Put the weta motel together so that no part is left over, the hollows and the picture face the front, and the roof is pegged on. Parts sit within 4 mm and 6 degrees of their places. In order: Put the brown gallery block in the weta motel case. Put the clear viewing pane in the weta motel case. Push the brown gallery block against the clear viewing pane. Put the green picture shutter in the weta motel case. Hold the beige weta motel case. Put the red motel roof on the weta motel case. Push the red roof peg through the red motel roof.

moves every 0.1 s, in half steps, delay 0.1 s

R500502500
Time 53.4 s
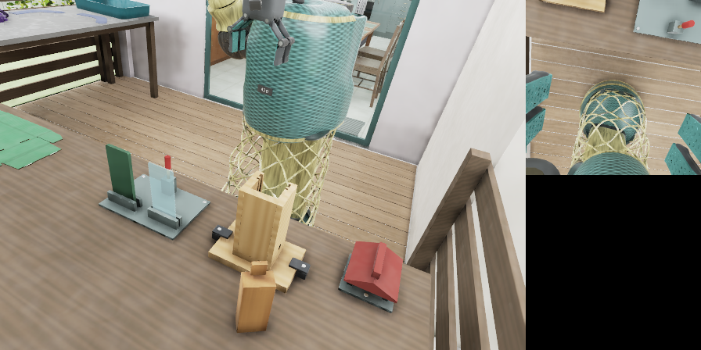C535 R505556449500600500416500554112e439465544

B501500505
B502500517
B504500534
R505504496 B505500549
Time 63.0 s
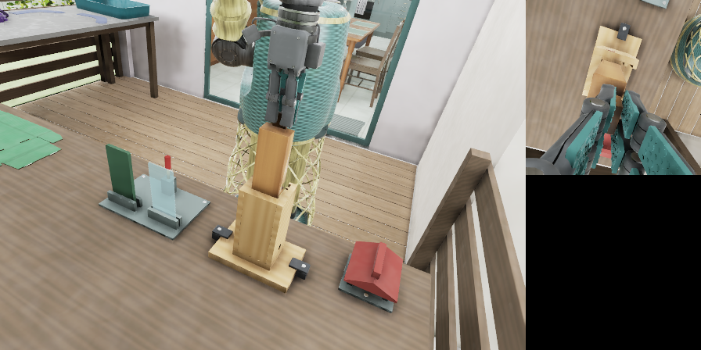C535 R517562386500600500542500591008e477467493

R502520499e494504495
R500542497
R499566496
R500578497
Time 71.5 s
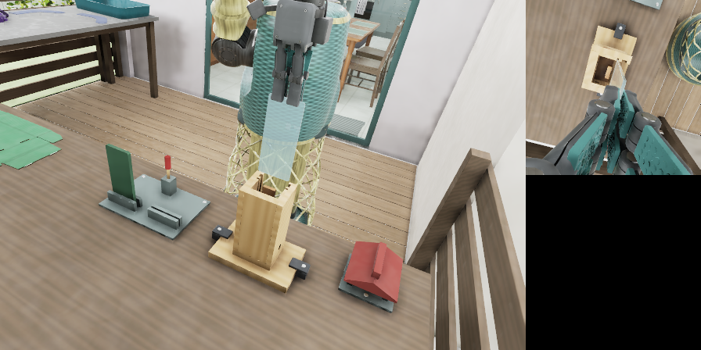C535 R518553388500600500542500591002e478465497

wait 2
R501506502
R501512502
R501514502
R501514502
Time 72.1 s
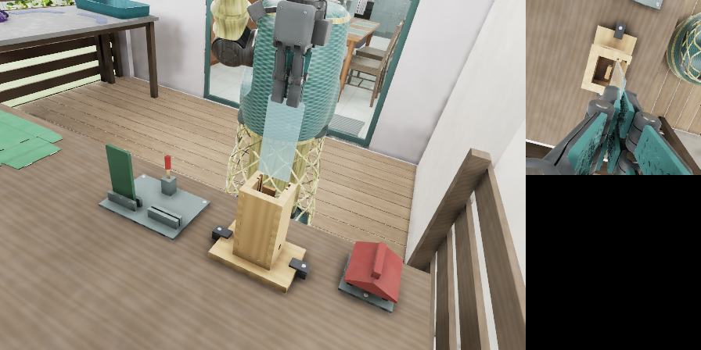C535 R518555388500600500542500591002e479465497

R501516502
R501518502
R500520500
R500520500
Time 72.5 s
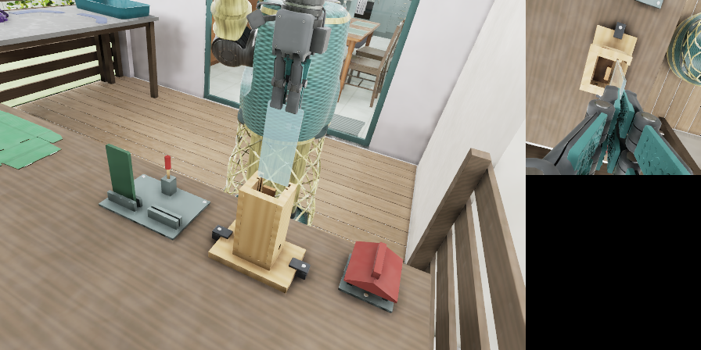C535 R518558388500600500542500591002e479466496

hold
hold
hold
hold
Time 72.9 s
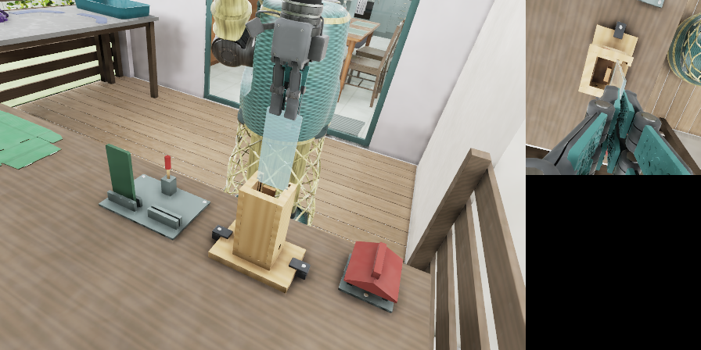C535 R518560388500600500542500591002e479466496

R500520500
R499540498502500499500e492508486
R500564497e490514477
R499578496502500499500
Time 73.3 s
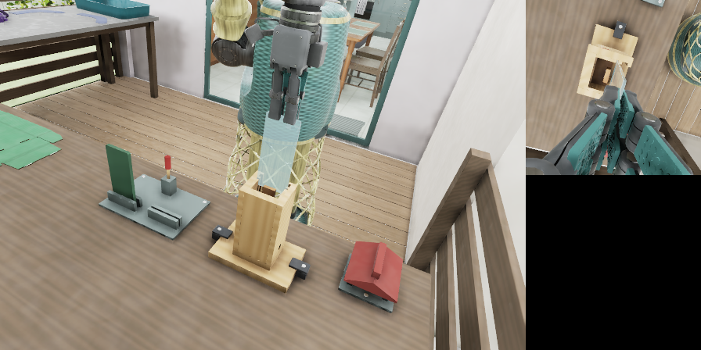C535 R518565388500600501542499591002e478468492

R499586498
R500586500
R500586500e501520472
R500584500e498522471
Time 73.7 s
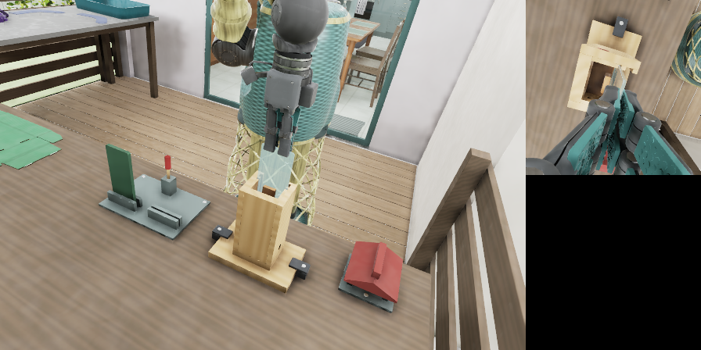C535 R518584387501600502542498591002e479472485

R500576500
R500560500
R500540500
R500522500
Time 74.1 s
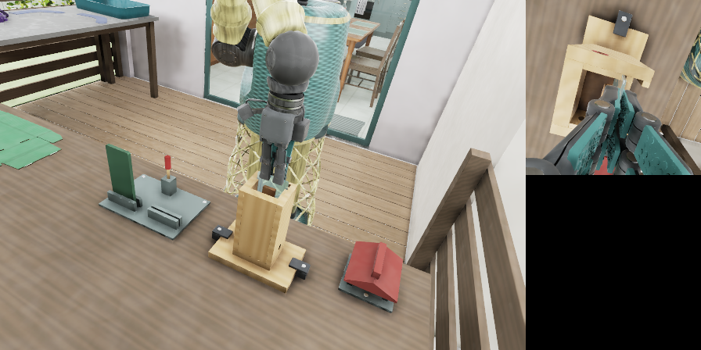C535 R518599387501600501542498591002e481476480

R500510500
R500504500
hold
hold
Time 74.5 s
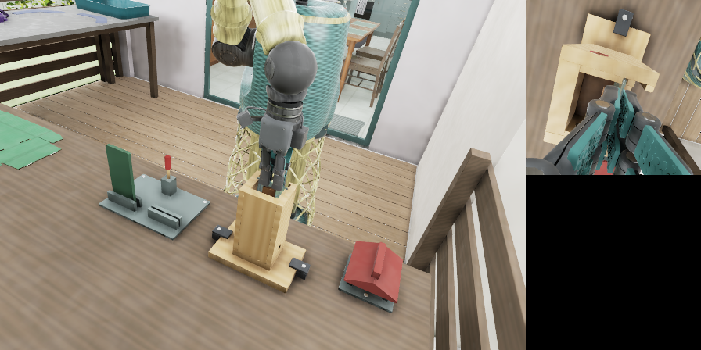C535 R518600387501600501542499591002e481476480

R500504500500500500510
hold
hold
hold
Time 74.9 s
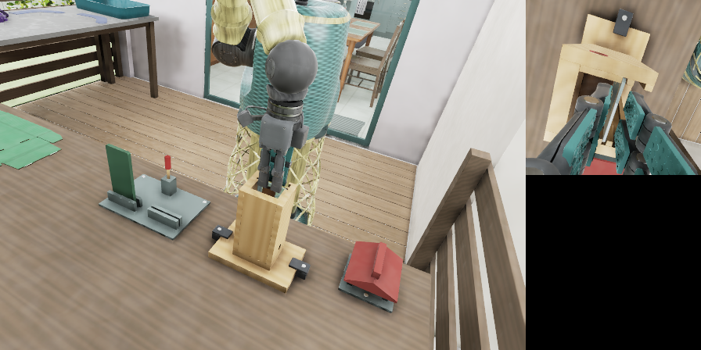C535 R518600388500600501542499591016e481476480

R499498498
R498480501
R488468507502494499500e474486519
R471470514500484500500e455484524
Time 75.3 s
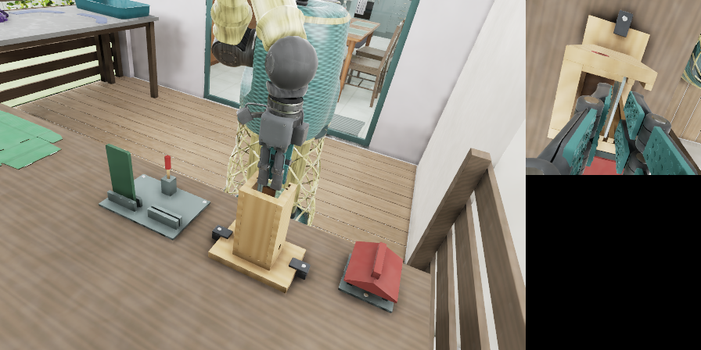C535 R517596388501600502541498591016e479475482

R453484520499476498530
R439498528500468500500
R431504532500464500500
R430506533500464500500e422496526
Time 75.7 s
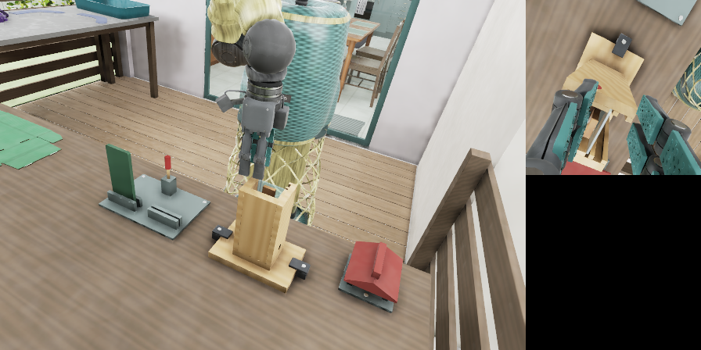C535 R504594393501600501519499598046e466473487

R430508533500464500500e419498526
R430510533500464500500e422500529
R431508532500464500500e424502529
R432508533501464502500e426506531
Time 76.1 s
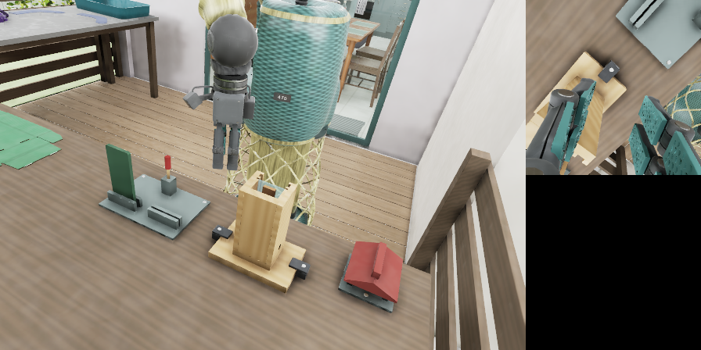C535 R489595400501600501492500600046e448473493

R430508533501464502500e425508534
R428508531500464500500e425510536
R430506533500464500500e426510538
R431506532500464500500e427512540
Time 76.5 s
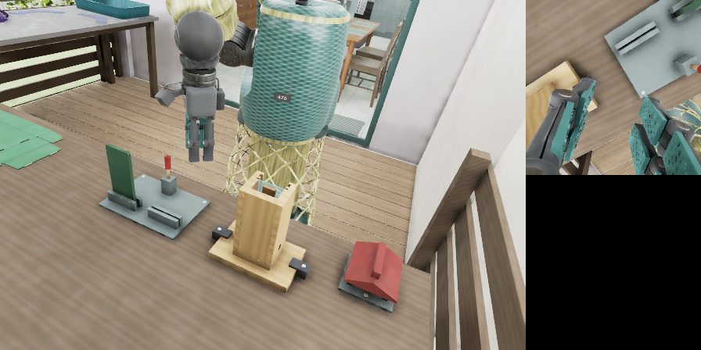C535 R473596408501600501465500594046e431475500

R431508532498464501500e428516541
R431508532500464503500e430520543
R430508533501466502500
R430508533500466500500
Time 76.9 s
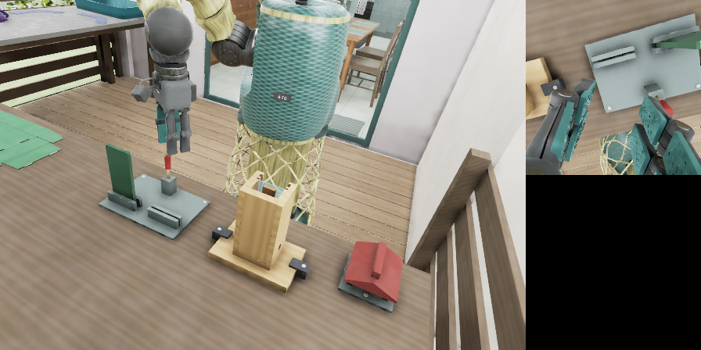C535 R458598414501600500441500580046e415480509

R431508532500464500500e432526549
R431506532501464502500e433530550
R431508532501464502500e436530551
R432508533500464500500e440530553
